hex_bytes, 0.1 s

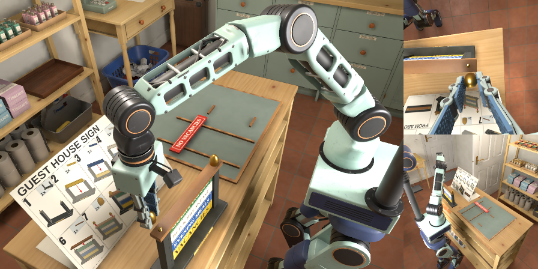R -122 617 438, 0 100 0, -32 0 -95, 24. Base. Camera 860, -1 66 75, 100 1 0

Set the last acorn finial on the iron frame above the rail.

83E80180F800800800E56800800800
